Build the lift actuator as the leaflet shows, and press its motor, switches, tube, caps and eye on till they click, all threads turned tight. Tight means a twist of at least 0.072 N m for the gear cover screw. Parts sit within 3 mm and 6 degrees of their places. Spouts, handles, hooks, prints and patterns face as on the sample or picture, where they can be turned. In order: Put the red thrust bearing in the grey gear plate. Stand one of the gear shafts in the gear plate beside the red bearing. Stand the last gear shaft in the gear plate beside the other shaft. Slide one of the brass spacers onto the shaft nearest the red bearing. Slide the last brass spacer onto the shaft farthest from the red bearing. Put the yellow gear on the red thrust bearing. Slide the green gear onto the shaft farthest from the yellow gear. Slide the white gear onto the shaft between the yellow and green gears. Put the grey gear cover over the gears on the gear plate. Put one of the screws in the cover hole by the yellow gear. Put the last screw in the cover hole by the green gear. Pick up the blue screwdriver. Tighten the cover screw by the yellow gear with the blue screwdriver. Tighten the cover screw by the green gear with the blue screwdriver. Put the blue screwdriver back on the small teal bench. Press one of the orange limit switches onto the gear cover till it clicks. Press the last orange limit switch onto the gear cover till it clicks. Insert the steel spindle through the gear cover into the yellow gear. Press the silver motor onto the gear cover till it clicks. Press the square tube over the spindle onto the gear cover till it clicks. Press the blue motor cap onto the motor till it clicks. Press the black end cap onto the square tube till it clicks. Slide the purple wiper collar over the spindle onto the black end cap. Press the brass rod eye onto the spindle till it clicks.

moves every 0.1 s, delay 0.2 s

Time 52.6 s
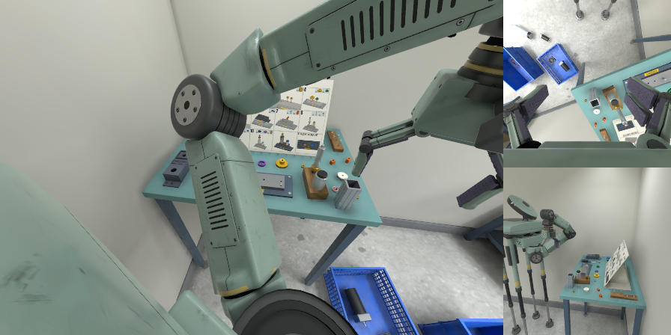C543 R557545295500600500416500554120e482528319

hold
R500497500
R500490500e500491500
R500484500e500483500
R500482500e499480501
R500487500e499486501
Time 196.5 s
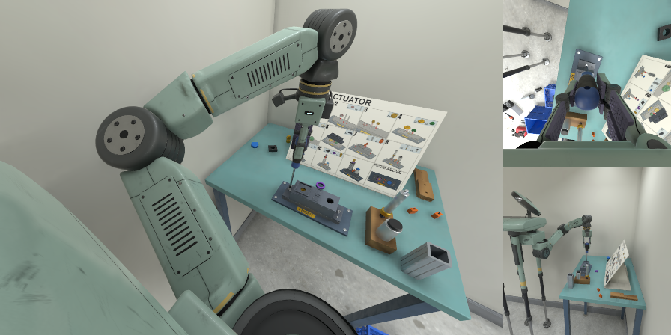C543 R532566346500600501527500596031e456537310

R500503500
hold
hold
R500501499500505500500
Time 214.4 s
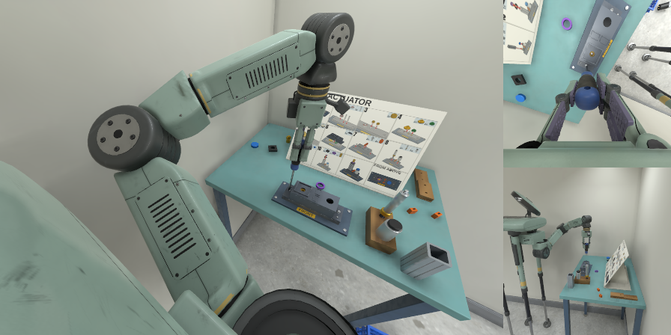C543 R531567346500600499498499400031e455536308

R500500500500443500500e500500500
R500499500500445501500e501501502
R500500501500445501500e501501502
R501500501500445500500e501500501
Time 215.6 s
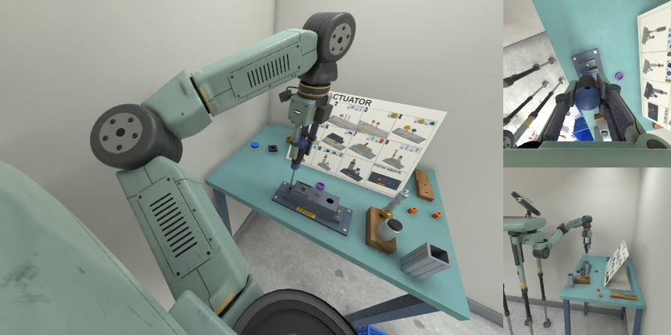C543 R532567346500600499570501572031e456536309

R500503500
R500503500500497500500
hold
hold
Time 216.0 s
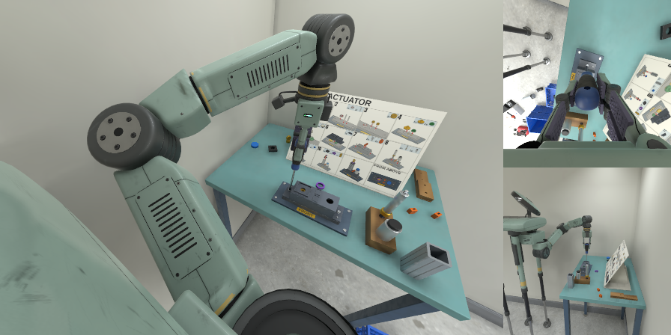C543 R532567346500600500528500596031e455535308

R500501500
R500499500
R500498500500501500500
hold
hold
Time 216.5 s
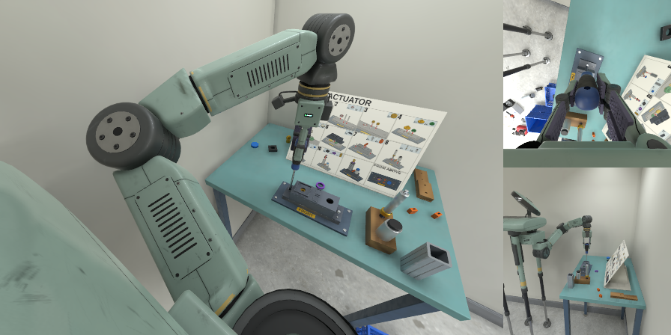C543 R532567346500600499527501596031e455535308

hold
R499500501
hold
R499502501
R500503500
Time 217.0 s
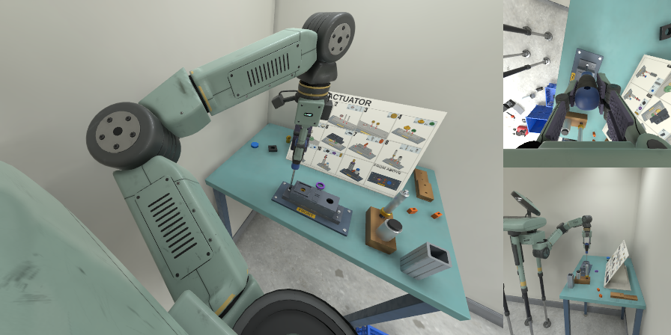C543 R532567346500600500527500596031e455535308

R500503500
R500503500
hold
hold
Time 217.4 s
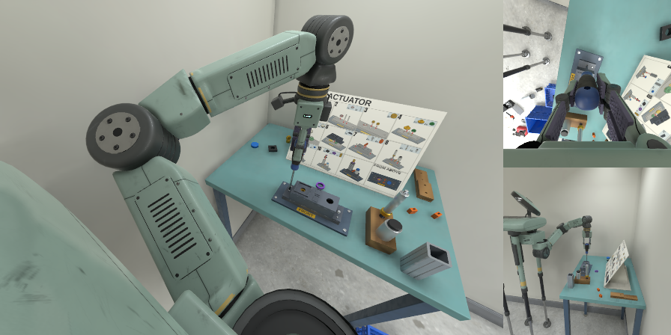C543 R532568347500600500527500596031e455535308

R500502500500505500500
R500503500500513500500e501509506
R500502500500529500500
R501502500500545500500e502514510
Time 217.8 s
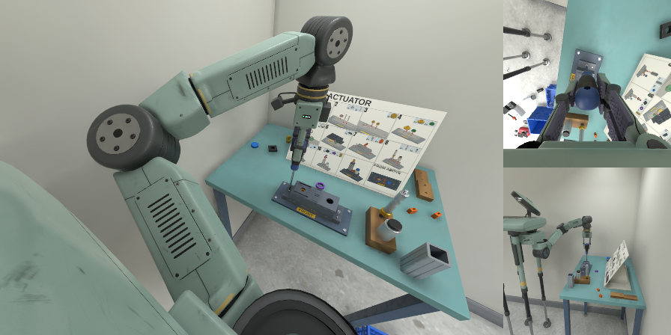C543 R532568347500600500532500595031e455536308

R501502500500554500500e502510507
R501502500500557500500e501502502
R500502500500556500500e500502501
R500502499500556500500e499501500
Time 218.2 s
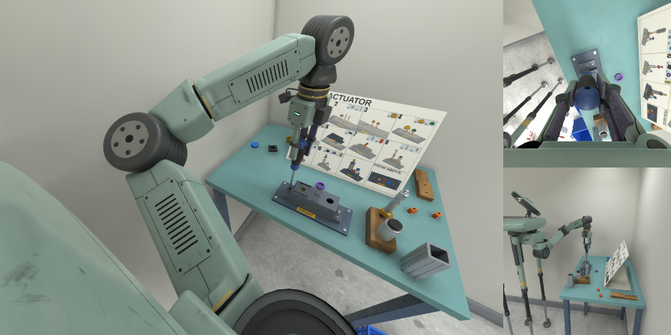C543 R532568347500600500582500557031e456540311

R499502499500556500500e499501500
R499502499499557500500e499503501
R499502500499557500500e500501500
R500502500499557501500e500497498
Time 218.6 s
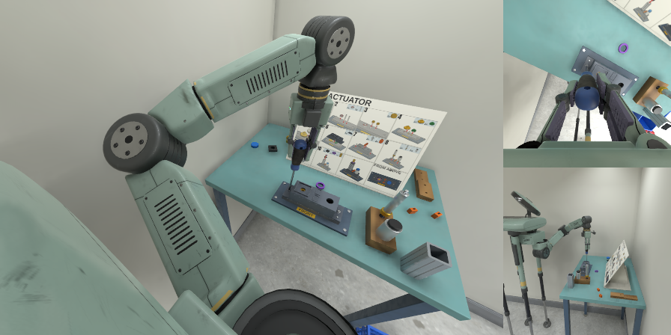C543 R532568346500600500598500482031e455541311

R499502500500555501500e500499500
R499502499500557501500e499499499
R499502500500556501500e500502501
R499502500499556501500e501501501
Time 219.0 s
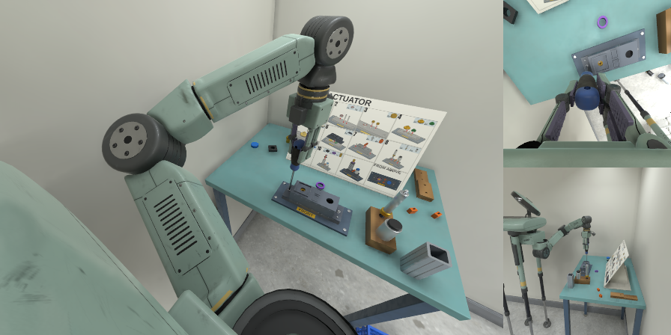C543 R532568346501600500555500416031e455541311

R499502501499557501500e500500500
R499502500500556501500e500502501
R499502500500557501500e500500500
R499502501500555501500e500496498
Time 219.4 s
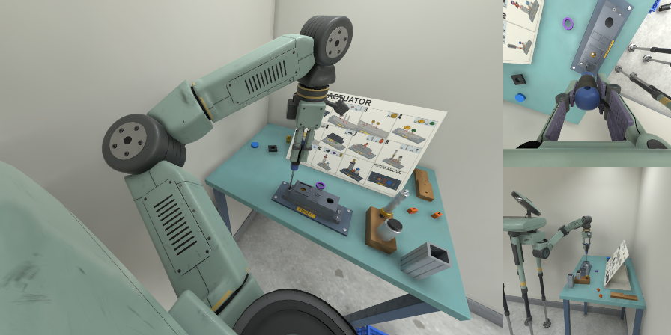C543 R531568346501600500478500402031e455541311

R498502501500555501500e500499500
R499502501500556501500e500499499
R499502501500557501500e501501501
R500502501500556501500e501500501
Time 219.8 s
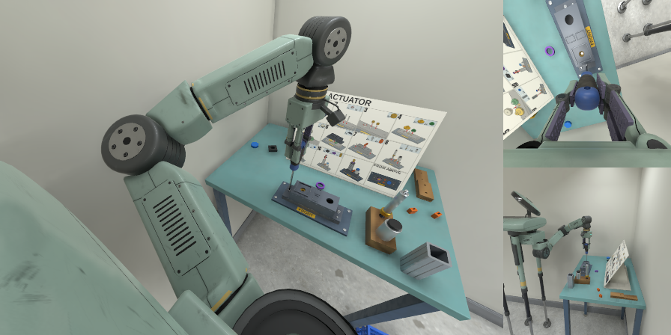C543 R531568346501600500415501447031e455541311

R500502501500557501500e501499501
R500502501500553501500e501500501
R500502501500535501500
hold
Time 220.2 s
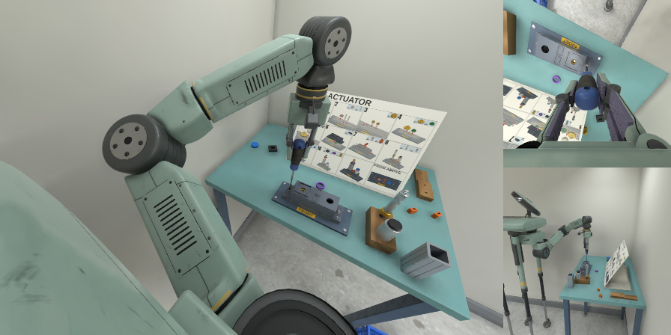C543 R531568347501600500403501524031e455541311

hold
hold
R499499500500495500500
R499496500500486500500
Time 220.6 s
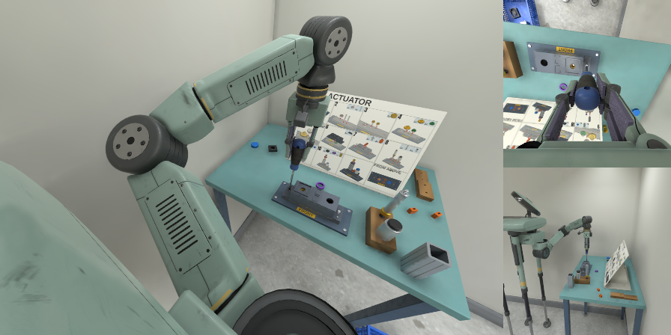C543 R531568347500600499410500543031e455541312

R499496500500470501500
R500497499500455501500e500482489
R500498499501447500500e499490493
R500499500501444500500e499498498
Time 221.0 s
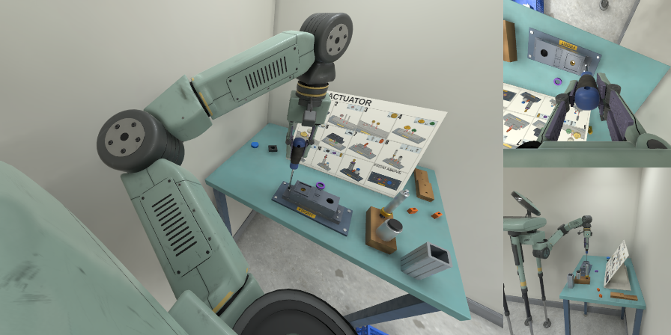C543 R531567346500600499401500515031e455538310

R500500500500445500500e500500500
R501500499499445500500e501501501
R501500499500445500500e500502501
R501500499500444500500e499501500
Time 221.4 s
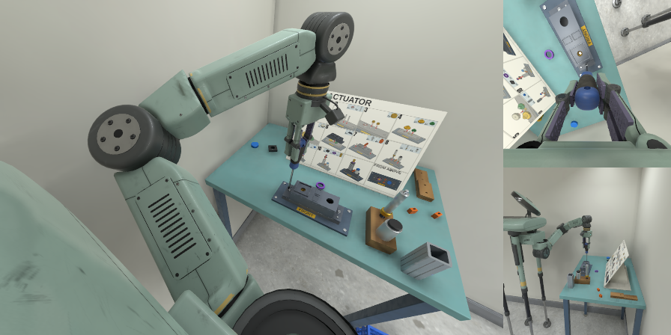C543 R531567346500600500420500440031e455536308

R500500500500445500500e500501501
R500500500500444500500e500500500
R501500500500445500500e500500500
R501500500500444500500e501499500
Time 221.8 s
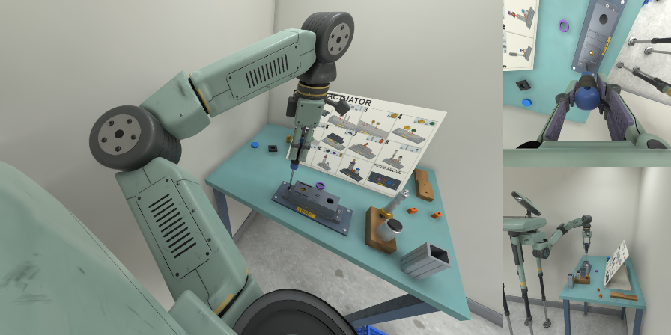C543 R531567346500600500487500401031e455536308

R501500500500445500500e501500501
R500500500500445501500e501500501
R500499500500444501500e501499500
R500499501500445500500e501498499
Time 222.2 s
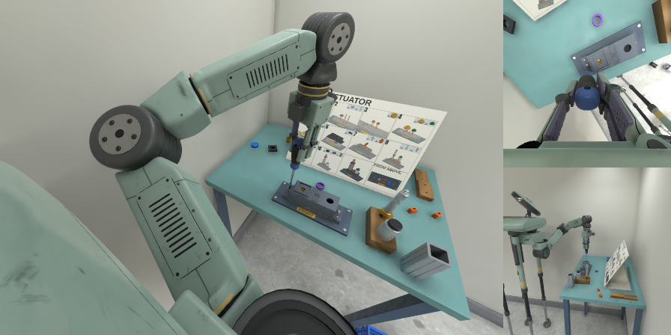C543 R532567346500600500562500422031e455536308

R501500501500445500500e500499500
R500500501500444500500e500501501
R500500501500444500500e500500500
R500500501500444500500e500501500
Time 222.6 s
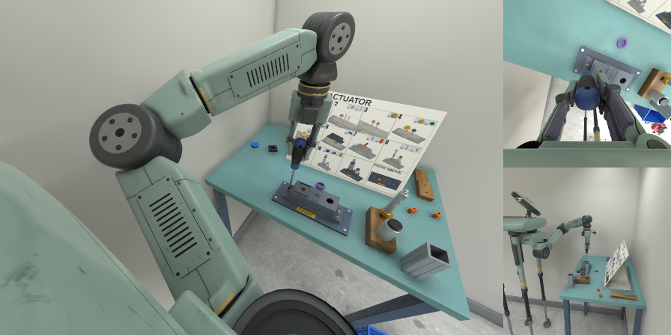C543 R532567346500600499599500489031e456536308

R500500500500445501500e500499500
R500500500500445501500e501500501
R500499500500444500500e500499500
R499500501500447500500e499500499
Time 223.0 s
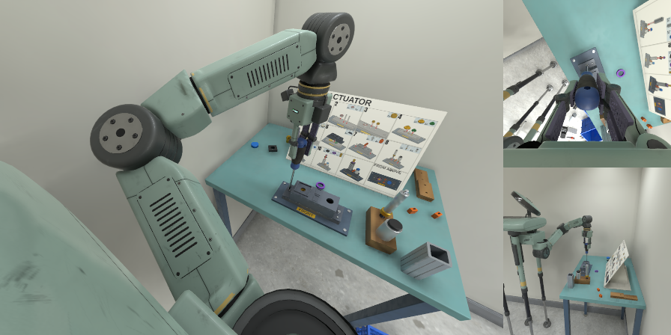C543 R532567347500600499577500564031e456536308

R499501500500466500500
R500503500500487500500
hold
R500501500
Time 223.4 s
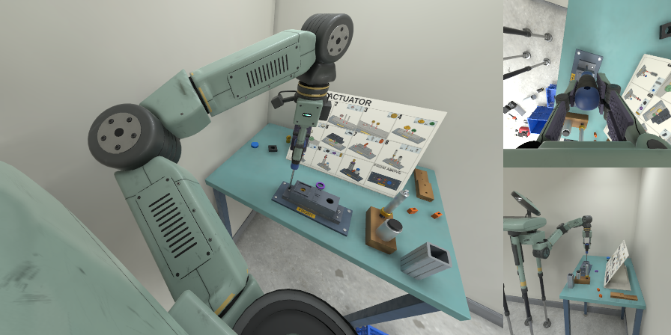C543 R531567347500600500528500596031e455535308

hold
hold
R500501500500504500500
R500503500500512500500
R501503499500529500500
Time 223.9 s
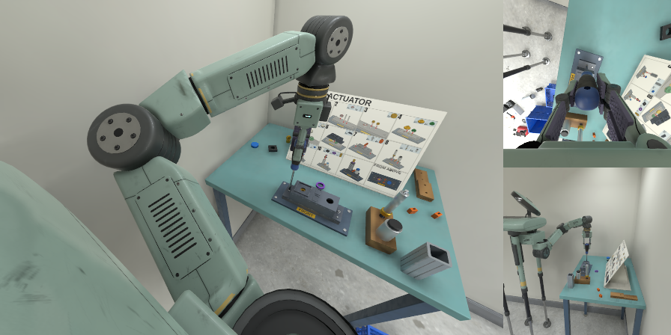C543 R532568347500600500528500596031e455536308

R501502499500546500500e501514509
R501502500500554500500e501511507
R500502500500555500500e500503502
R500502499500556500500e499503501
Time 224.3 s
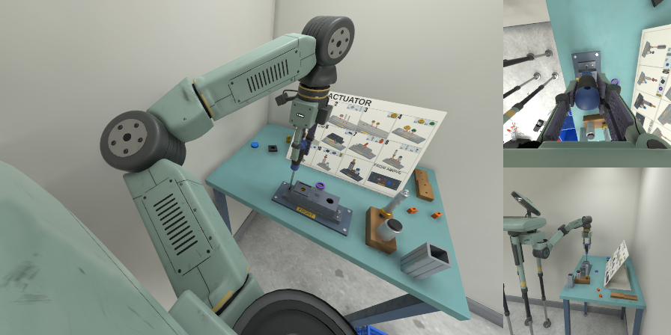C543 R532568347500600500569500572031e456539311

R500502499500557500500e499502500
R500502500499556500500e500501500
R500502500499557500500e501502502
R499502499499555500500e499501500
